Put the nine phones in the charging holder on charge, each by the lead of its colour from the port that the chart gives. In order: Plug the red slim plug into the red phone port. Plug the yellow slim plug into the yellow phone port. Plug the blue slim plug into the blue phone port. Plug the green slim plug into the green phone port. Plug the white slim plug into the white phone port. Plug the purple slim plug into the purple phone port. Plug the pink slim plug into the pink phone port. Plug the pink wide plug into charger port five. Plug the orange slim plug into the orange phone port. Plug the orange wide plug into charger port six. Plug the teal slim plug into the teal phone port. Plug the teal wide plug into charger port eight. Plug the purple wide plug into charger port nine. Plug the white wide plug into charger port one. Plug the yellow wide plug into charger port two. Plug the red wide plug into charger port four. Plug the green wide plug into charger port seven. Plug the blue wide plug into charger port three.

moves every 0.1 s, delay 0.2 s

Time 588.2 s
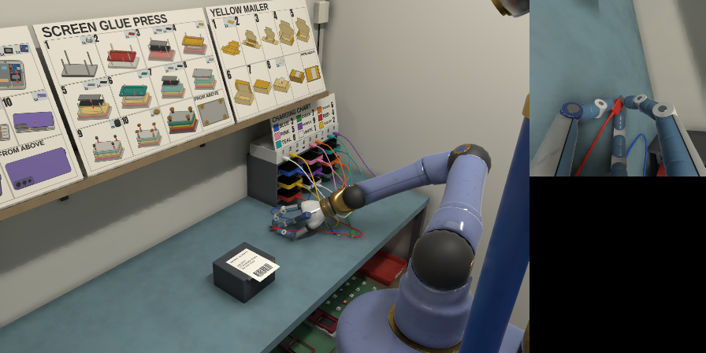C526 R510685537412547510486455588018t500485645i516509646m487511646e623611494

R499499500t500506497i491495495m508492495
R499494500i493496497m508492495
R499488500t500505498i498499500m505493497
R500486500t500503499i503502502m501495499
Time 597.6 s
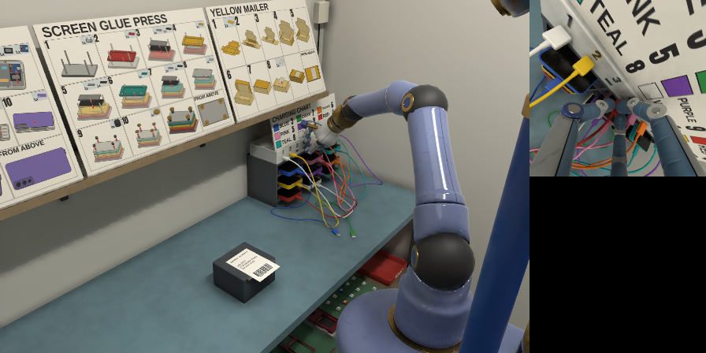C526 R537642594454569555545464582008t500487644i506502641m489511646e589573485

R497501501504499503500
R497501501m513487491
hold
hold
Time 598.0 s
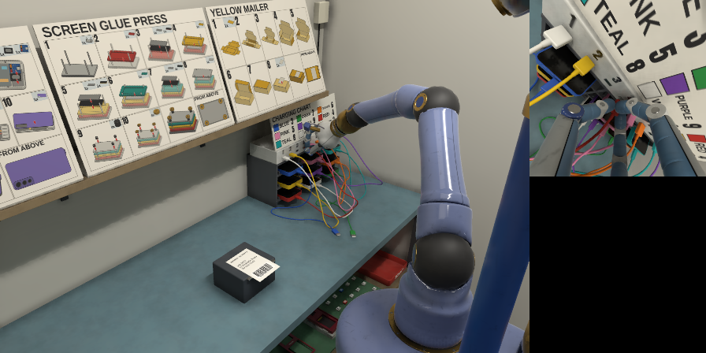C526 R536642594450563559545462580007t500487644i506501641m489511646e594573485

hold
hold
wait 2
R497501502502499502500t501516491i492495495m518484487
R496501502505498504500t501517490i491495494m519483486
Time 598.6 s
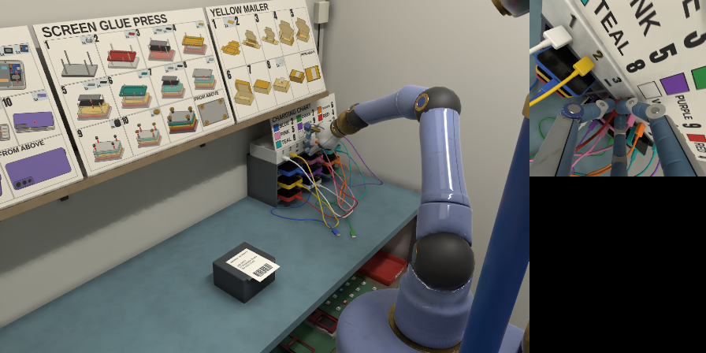C526 R536642594449563559545462580007t500487644i506501641m489511646e594573485

R495502502505498505500
R495502502504498504500
R494501503504499503500
R493501504503499503500
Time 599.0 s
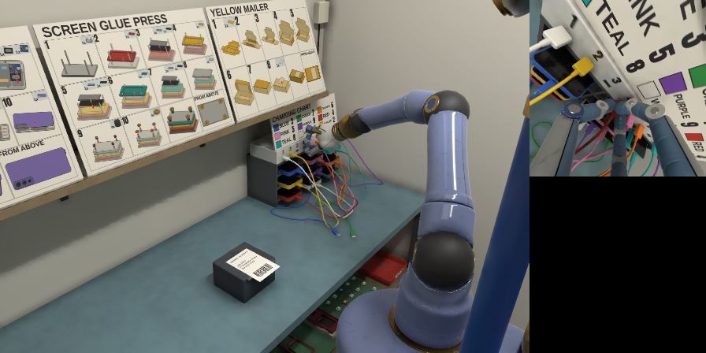C526 R536642595445556562546459578006t500488644i505501640m489511646e601576486

R494501503502499502500
R494501503
R494501503501500501500
Ri493496496m519482485
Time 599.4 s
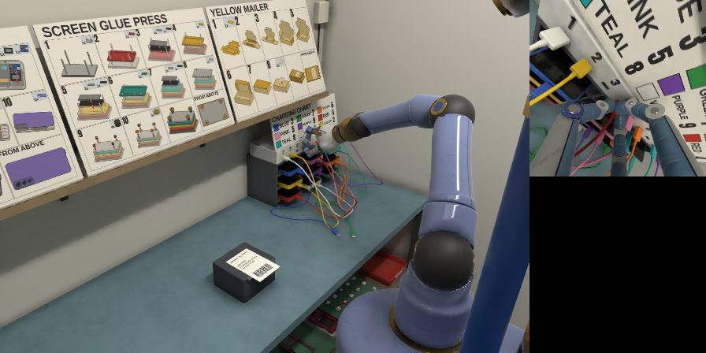C526 R535642595444553563547458578006t500488644i504501640m489511646e603579487

hold
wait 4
R497501501t500512493i500500501m513484490
R498501500t500508496i502501501m509491494
R498500500t500503499i501500500m503496498
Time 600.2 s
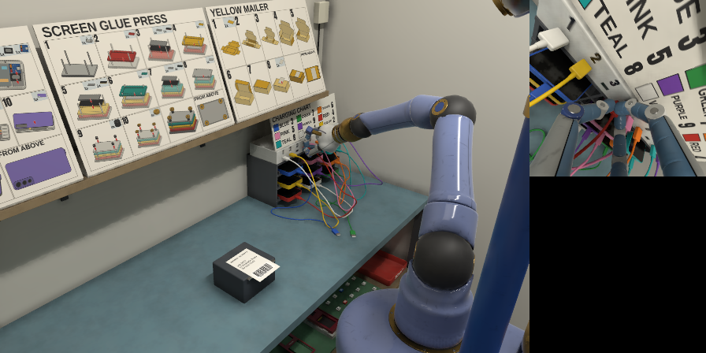C526 R535642595443553564548458577005t500488644i504501640m489511646e604579487

R498500500t500499500i500500499m500499500
Rm499500500
Rt500498500i501501500m499500500
Rt500498500i502501501m499500500
Ri502501500m499499499
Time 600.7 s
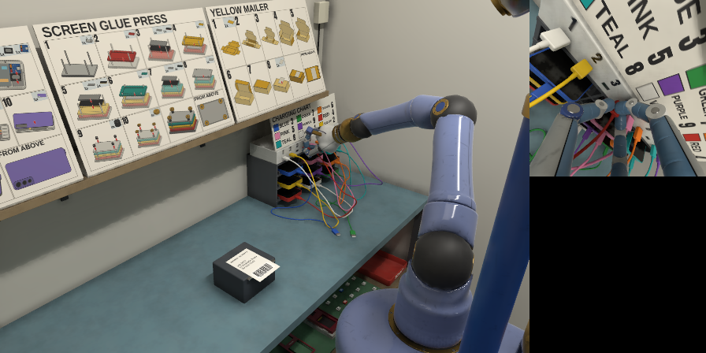C526 R535642595443552563547458577009t500486644i505501640m487513647e604579487

Rt500500499
Rt500501500
R501500500
R501500499
R503500498
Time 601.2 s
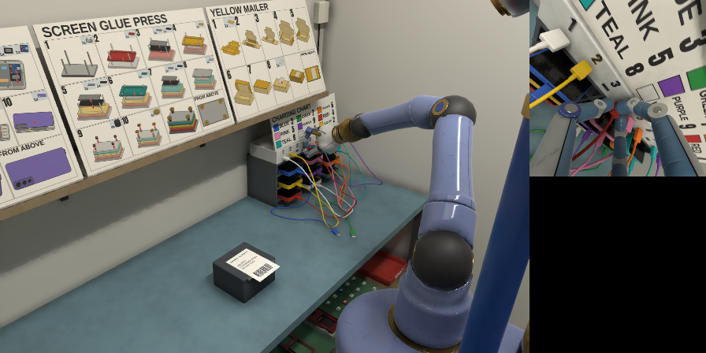C526 R535642595443552563547458577011t500485644i507502640m486513646e604579487

R504499496m500498500
R506499494
R508500493
R507500494t500499500i502501501m499500500
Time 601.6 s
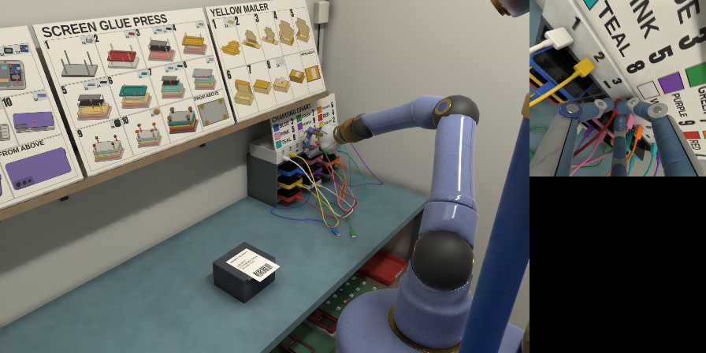C526 R537642594443552564547458577011t500486644i507502640m485512646e606578486

R506500494t500497501i506505504m498500500
R505500496t500496502i508506505m498499501
R504500498t500496502i508506505m498499501
R501500499t500497501
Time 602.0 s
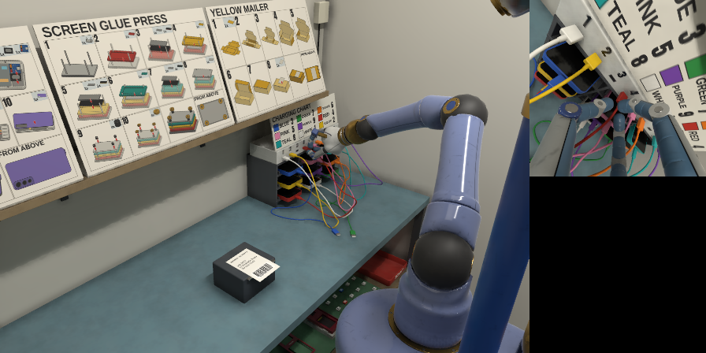C526 R540642591443552564547458577017t500483645i511506643m484511646e610577484

Ri503502502
Ri502501501
hold
Ri501501500
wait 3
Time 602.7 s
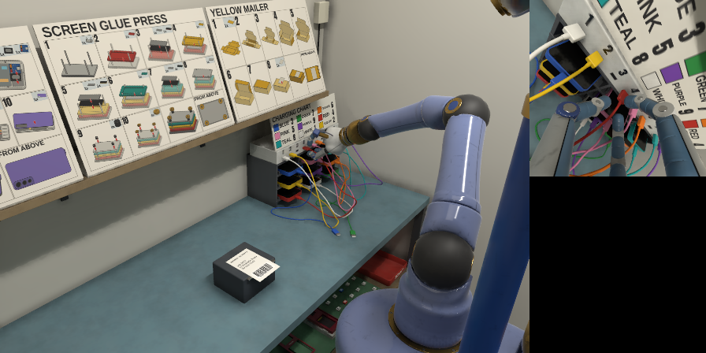C526 R540642591443552563547458577025t500480646i518510647m483511647e610577484

R508494493498498498500
R517486486497496496500
R526479477495493494500
R532478471493488492500
R533485466492481490500
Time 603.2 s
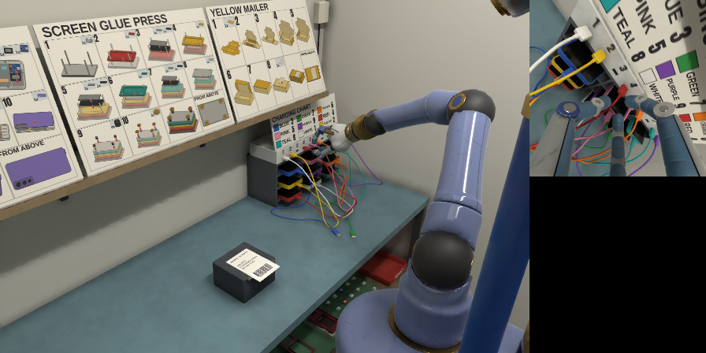C526 R547637585442558558540459582025t500480646i518510647m483511647e611571477

R530495464491474489500
R526504465492469488500
R522511467494467488500
R519513467496466488500
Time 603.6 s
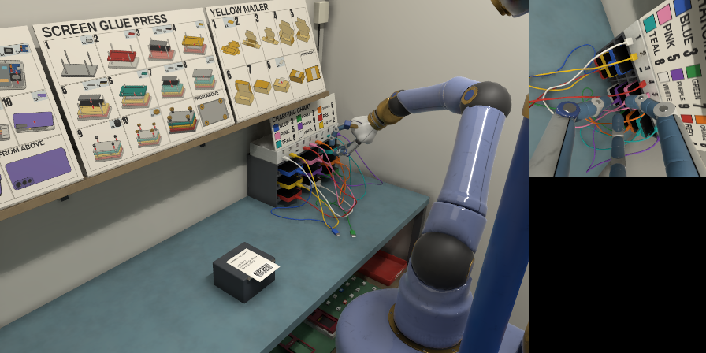C526 R559634569438572529502464593025t500480646i518510647m483511647e614568472

R518513466497466488500e503511510
R517514466498466488500e501509509
R515516469500466487500e497505507
R509520475502466487500
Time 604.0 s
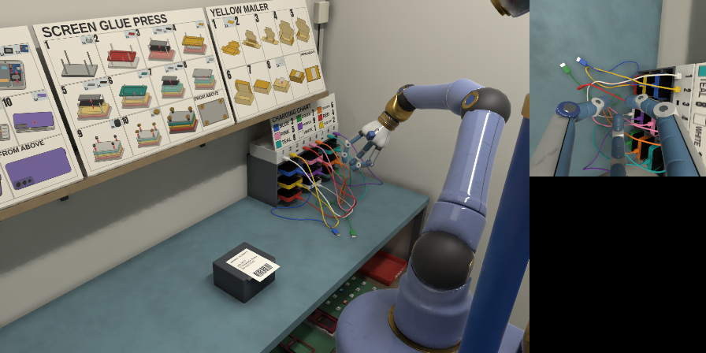C526 R567640553445584497451471582025t500480646i518510647m483511647e616572476

R503523481503466488500
R497527486504467489500
R494530489506467490500
R493531491507466491500
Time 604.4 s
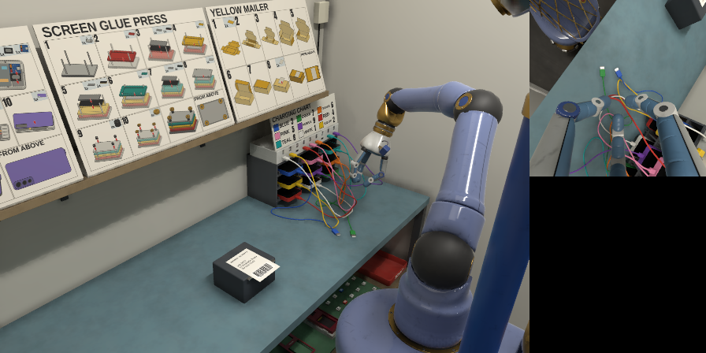C526 R570651543468592479413480546025t500480646i518510647m483511647e612574480

R493531491508467492500
R493531491510467494500
R494529491510468495500e497500501
R495526492509472496500
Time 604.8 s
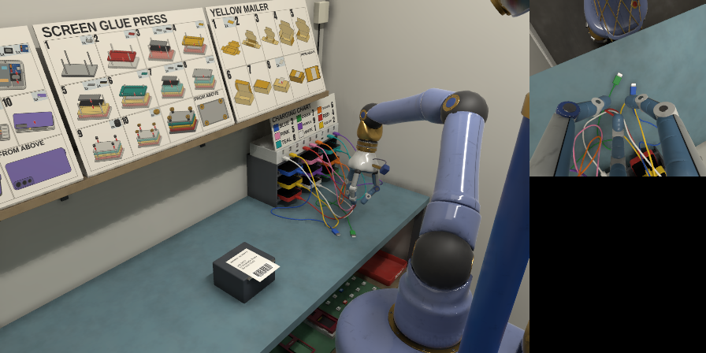C526 R567665539490598481401489494025t500480646i518510647m483511647e607575483

R496522493508476498500
R497516495507482499500
R498511496505488500500
R499506498503493500500
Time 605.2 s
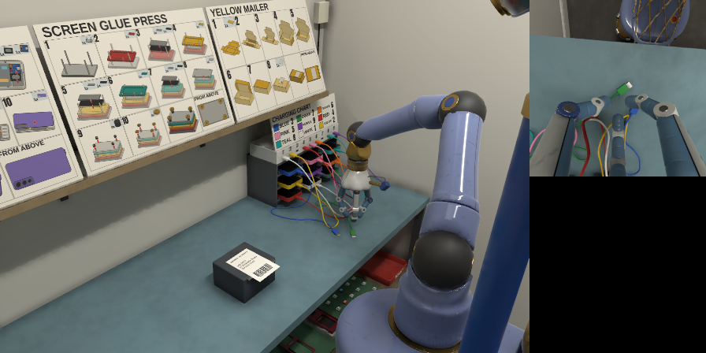C526 R565676537499600491409496458025t500480646i518510647m483511647e607575483

hold
hold
hold
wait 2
R500504496502502500500
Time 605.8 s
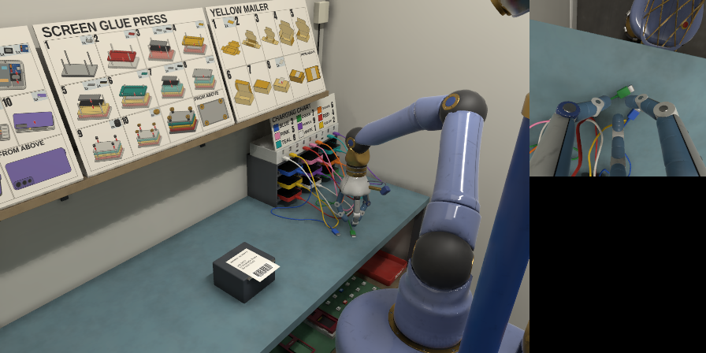C526 R565677536500600494412497452025t500480646i518510647m483511647e607574482

R501507492503503500500
R501509491503502500500
R500510494503501500500
R500510497
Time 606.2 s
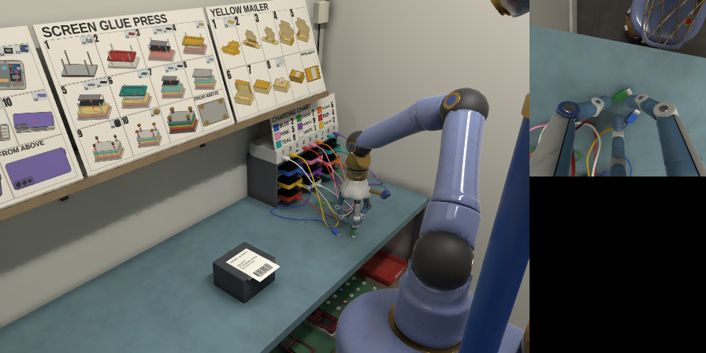C526 R565680534500600497411499455025t500480646i518510647m483511647e607573481

R500509499
R500509500
R500508500
R500506500
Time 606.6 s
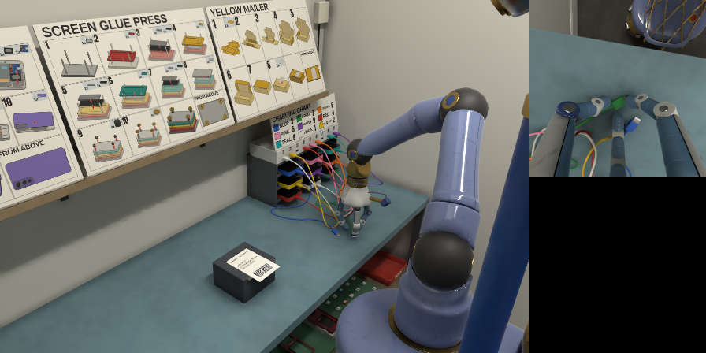C526 R565684533500600498411499455025t500480646i517510646m483511647e607574482

hold
hold
Ri502501503
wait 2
R500504500t500503501i499499502m503498500
R500503499i498499502
R500503499t500501500i501500501m502498499
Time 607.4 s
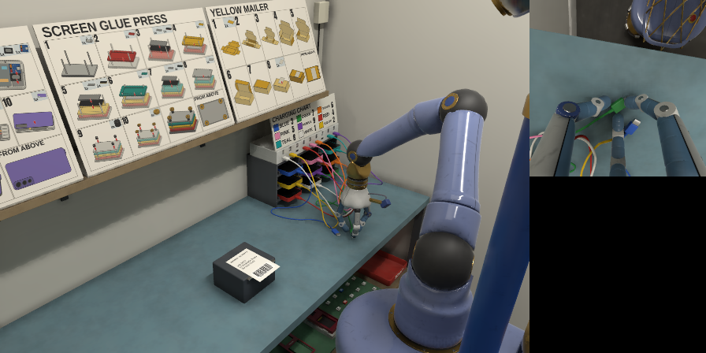C526 R565684533500600498411499455024t500480646i517510645m483511647e607574482

R500503499t500504498i496497499m507496497
Rt500505498i496497499m507496497
hold
Rm505497498
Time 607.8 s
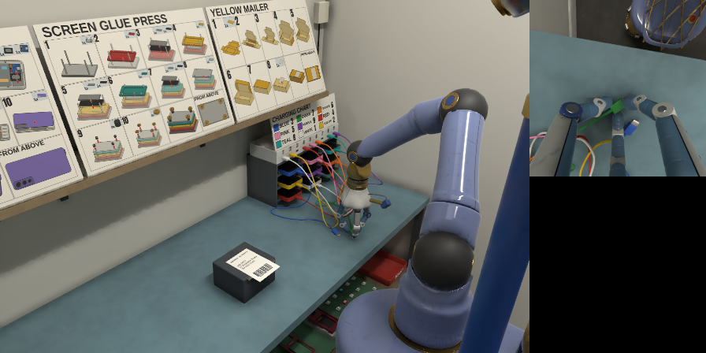C526 R565684532500600498411499455017t500483646i514508645m486508646e607573481

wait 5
Rt500503498i499500500m504497498
Rt500502499i500500501m503498499
Ri501501501
Rm502498499
Rt500501500i502501502
hold
R501502501499501500500t500503499i500500501m503497498
R501501502492505500500t500505498i499499500m505496497
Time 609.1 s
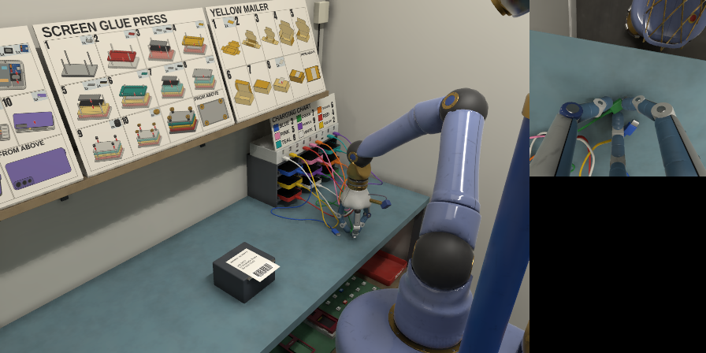C526 R565684532500600498411499455017t500483647i513508644m486508647e607573481

R501500503486511501500
R501499503488520502500i498499499
R501499501492529502500i498499499m504495498e506508504
R501499500496533502500
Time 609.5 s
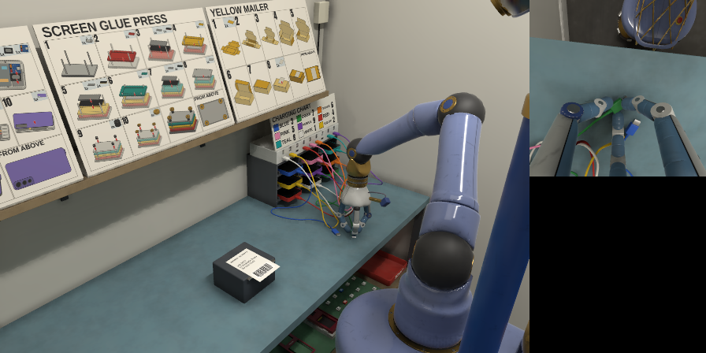C526 R566684532497599485406492467015t500484646i513507645m487509646e608579486

R502500501499535501500
R503500501500535500500
R503500501500534500500m505496498
R502500501501529500500
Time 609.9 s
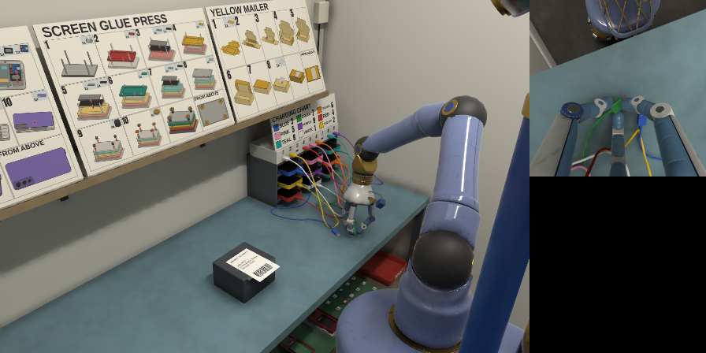C526 R566684533487598484402490518015t500484646i512507644m487509646e609577484

R501499501501522500500
R501499500500512500500
hold
Rt500503499i499500500m503497498
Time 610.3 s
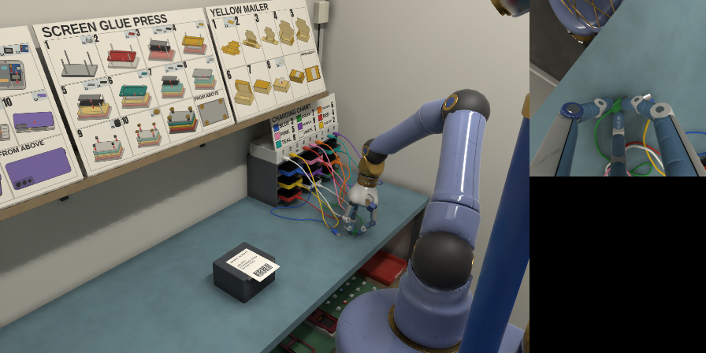C526 R567684533482598491417490554015t500484646i512507644m487509646e608573481

R500500500500500500500
R500500500500500501500
R500500500498500505500
R501500500495500510500i500500501m502497499
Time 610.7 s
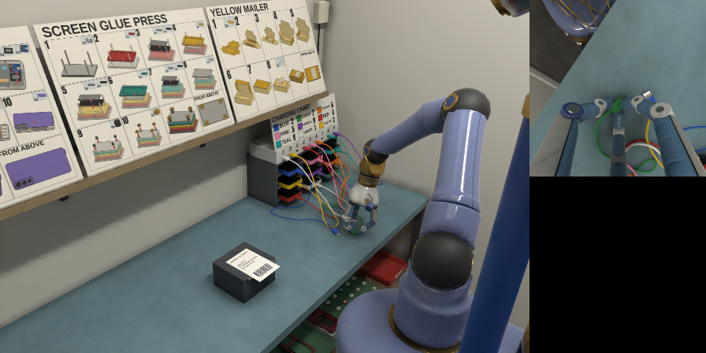C526 R567684534481598491417490555015t500484647i512507645m488509646e608573481

R503501502491500515500t500502499i501501501e532527507
R504501502489500520500
R504501502489500523500
R503501502489500523500m501497499
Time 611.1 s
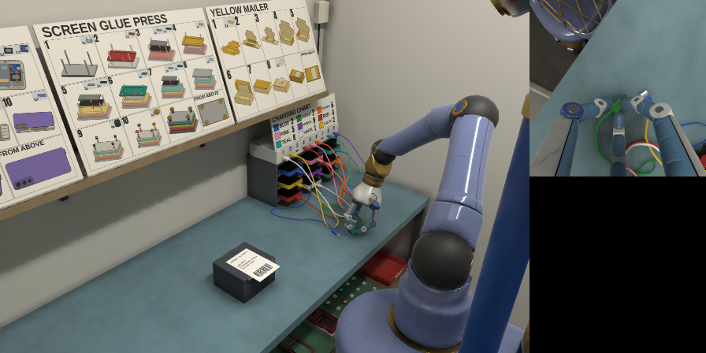C526 R567684534465592482420481557015t500483647i513507645m487509646e620584483

R503502502488500523500
R503503502488500523500
R503502502490500520500
R502502501492500517500
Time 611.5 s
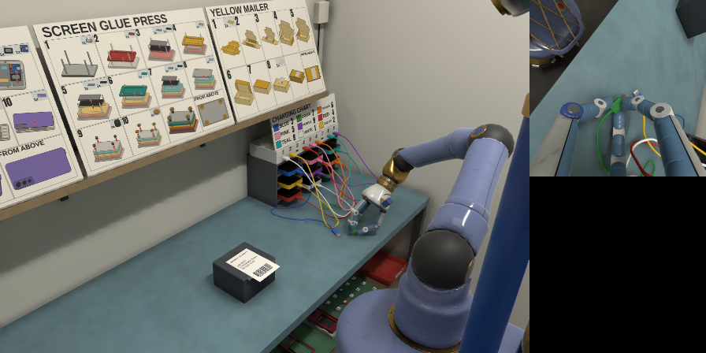C526 R568684534436570468430465562016t500483646i513508646m487509647e631603486

R501502501494500513500
R501502501495500509500
R500501500497500505500
hold
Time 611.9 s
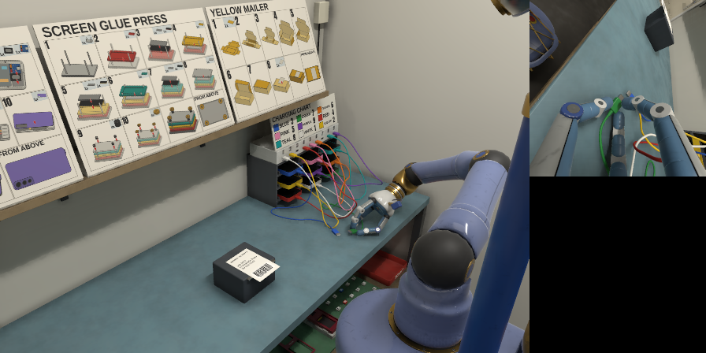C526 R569684534422548461440456567016t500483646i513508646m487509647e634616488

hold
hold
hold
Rt500503499i499499499m503497498
Rt500504499i498499499m504496498
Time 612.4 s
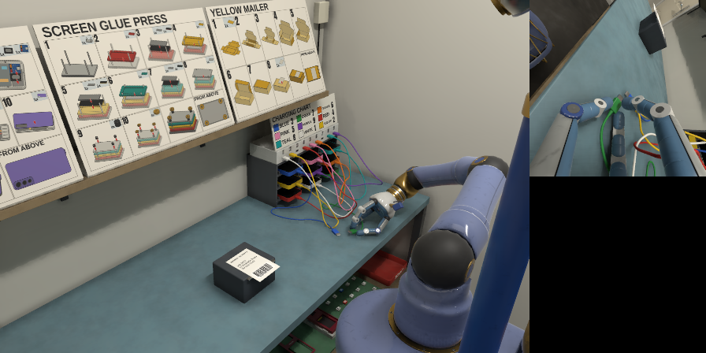C526 R569684534421547461440456567016t500483646i513508646m487509647e634617488

R500497500i497498499m505496498
R500493500t500504498m504495498
R500488500
R500486500
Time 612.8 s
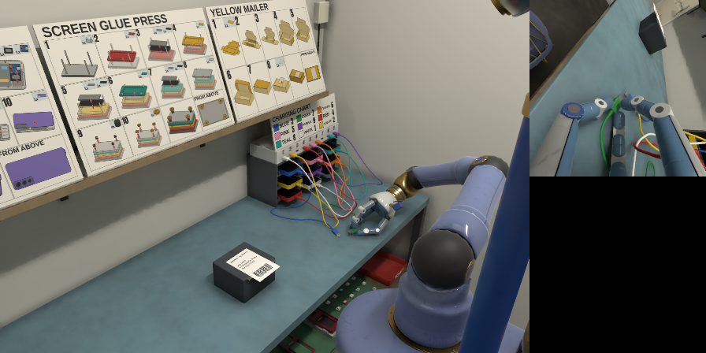C526 R568683534421547461440456567013t500484647i511506645m488510646e634616488

R500490500
hold
hold
hold
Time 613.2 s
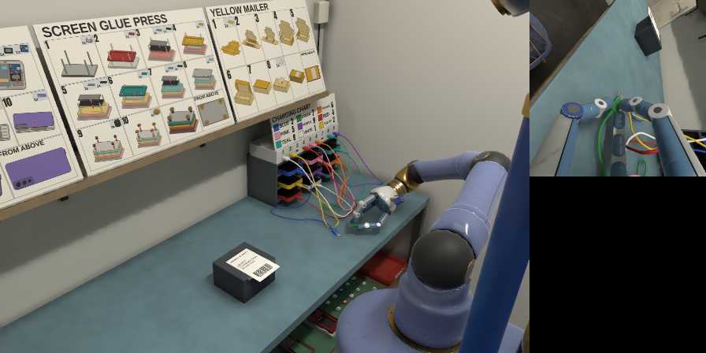C526 R568679534421547461440456567013t500484646i510506644m488510646e634613487

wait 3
R503492503501503498500
R506483507502507496500
R508473511503511493500e507471485
R510467515503515491500m503494498e507465481
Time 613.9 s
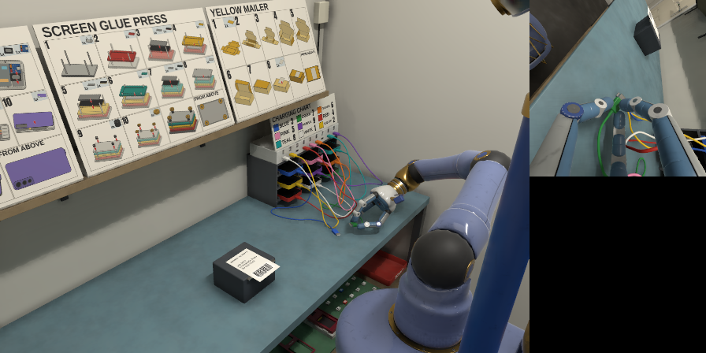C526 R569677535421549464442456569013t500484646i510506644m488510646e635609485

R511464517502516491500m504495498
R511465518502516491500
R510466521502517492500
R508468524501519493500
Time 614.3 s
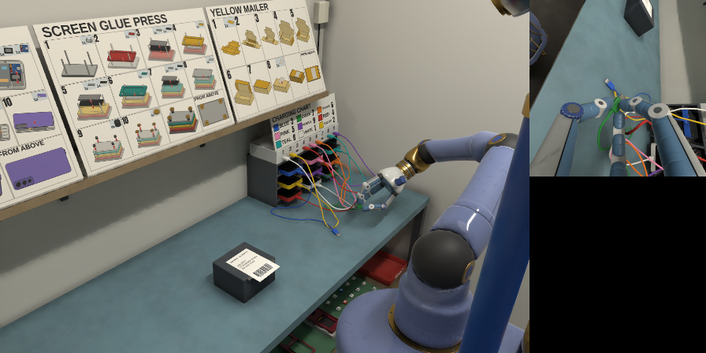C526 R574662543422560483453461579013t500484646i510506644m488509647e636593477

R507472528500520494500
R506475531500520496500
R506477533500520497500t500505498i499500499m505494497
R505478534500520497500t500506498i498499499m506494496
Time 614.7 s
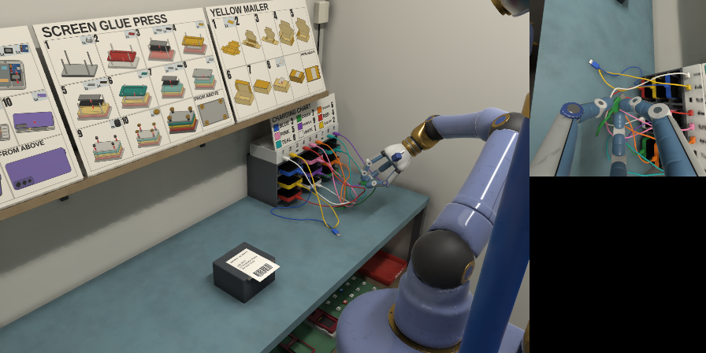C526 R578649555427568505473464589012t500484646i510506644m489509647e631582474

R505478534500521497500t500507497i497498498m507493495
R504479535500521497500t500508497i496498498m508492495
R503480536500521497500i496498498m508491495
R500483537499521497500t500509496
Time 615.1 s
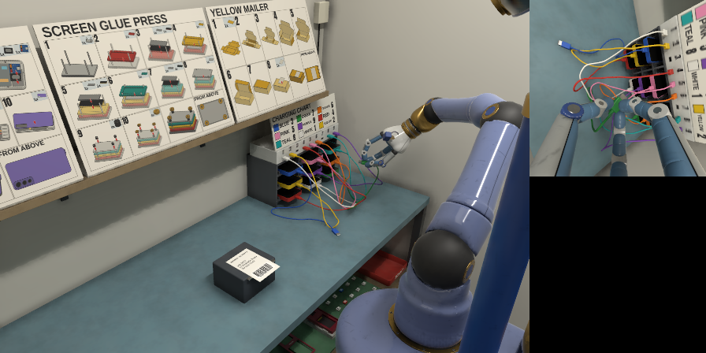C526 R581639571435572526501466594010t500484646i508504643m490510646e624577475

R493490537499519497500m507490495
R485497538499517498500
R479505536499514498500
R475511533500511498500
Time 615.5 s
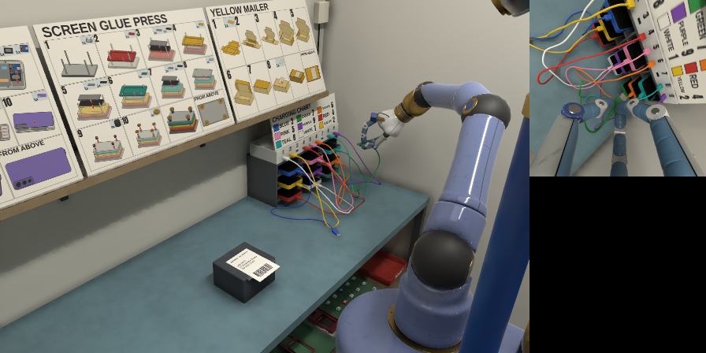C526 R580633587448575541526468591008t500485646i505503642m490510646e613577482

R473513531500509499500
R473513529500508499500
R475511525500506499500
R478509521500504499500m506489495
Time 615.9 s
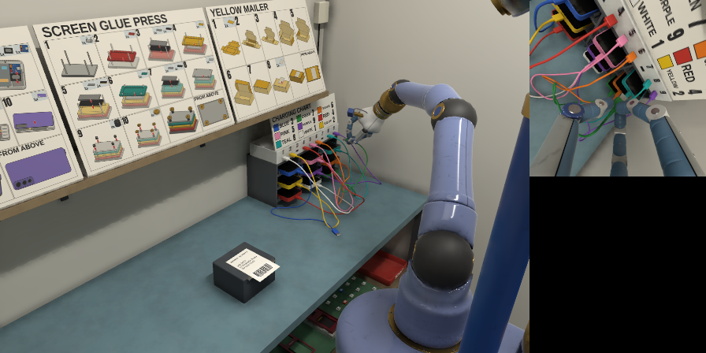C526 R570637602456576547540469586007t500485646i505503642m490510646e601585492

R483506516
R487504511
R493502506t500507496i501500500m504490496
Rt500505498i504502502m501492498
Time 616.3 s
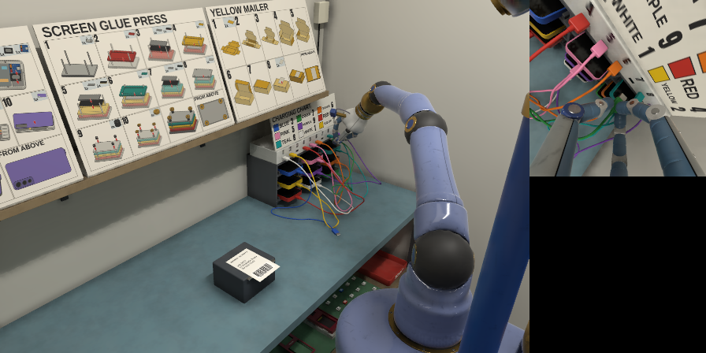C526 R561641611459577549544470585007t500485646i505503642m490510646e592594499

Rt500504498i505503503m500493499
hold
Rm503494498
hold
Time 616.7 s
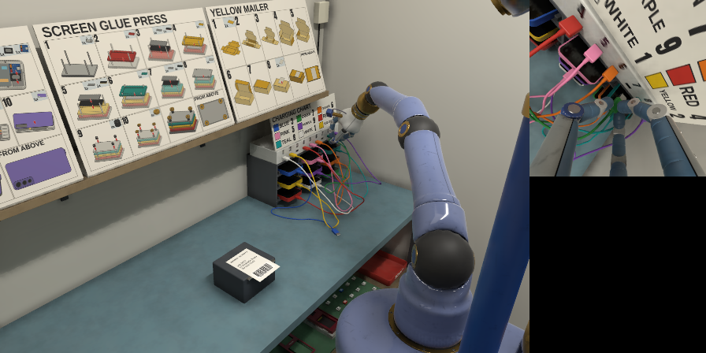C526 R560641612459577549544469584012t500484646i509505644m487509647e592595499

hold
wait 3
R499500499t500504499m505495497
R498500498 B500498500
R497499497 B500495500
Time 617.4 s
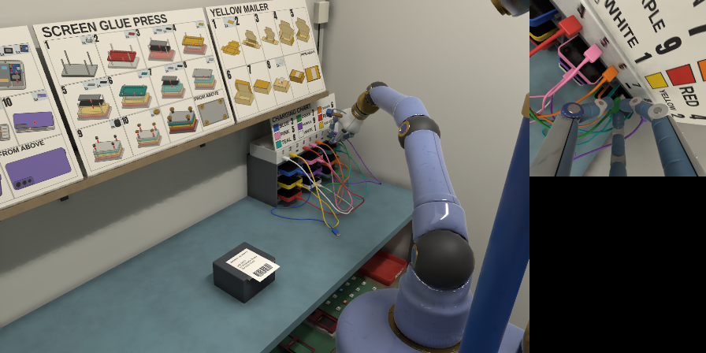C526 R560641612459577549544469584013t500484646i510506644m487509647e592594499

R497500495 B500493500
R495500493 B500492500
R493499492 B500490500
R493500491 B500488500
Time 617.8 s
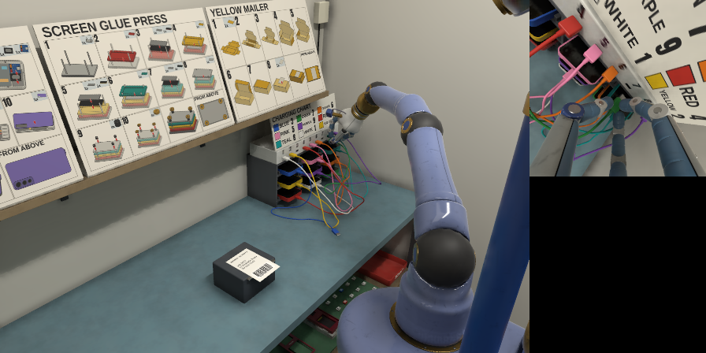C526 R560641611459577549544469584013t500484647i510506644m487509647e594590499

R492500490 B500487500
R491500489 B500486500
R490500488 B500485500
R490499489m505496498e503489492 B500484500
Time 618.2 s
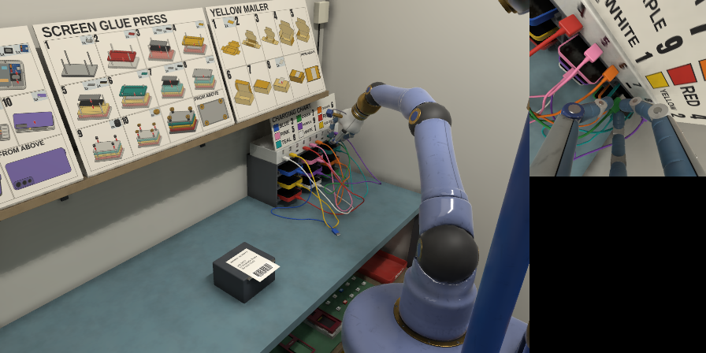C526 R560641611459577550544469584013t500484647i510506644m488509647e598584500

R490499488 B500484500
R491500489 B500485500
R491500489 B500486500
R492500490 B500487501
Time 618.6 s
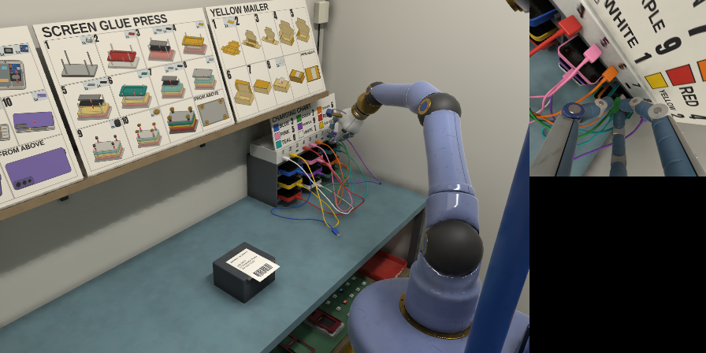C526 R560641612459576550544469584012t500484647i510506644m488510647e604579502

R493499491 B500488501
R493500492 B500489500
R494500493 B500491500
R496500495 B500494500
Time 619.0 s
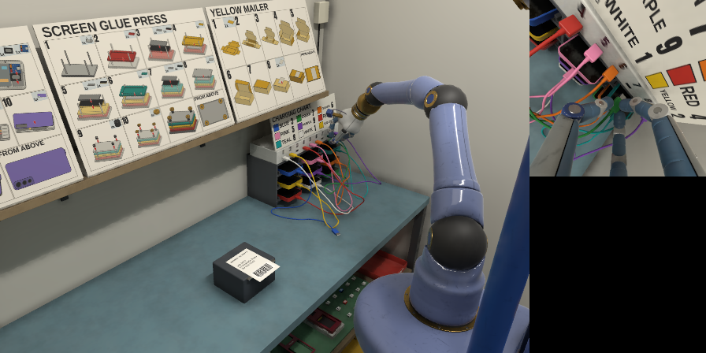C526 R560641612459576550544469584012t500484647i510506644m488510647e606576503

R497499497 B500496500
hold
hold
R500500499
